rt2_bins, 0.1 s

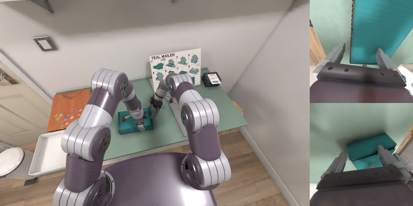R 491 -73 66, -21 41 -89, -98 -3 22, 94. L 412 5 80, 8 -10 -99, 100 -1 9, 93. Base. Head -10 54. Camera 13 -13 842, 57 -10 -81, -17 -98 0

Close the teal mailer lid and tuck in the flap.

0 128 128 128 128 128 128 0 128 128 127 128 128 128 4 128 128 128 128 128
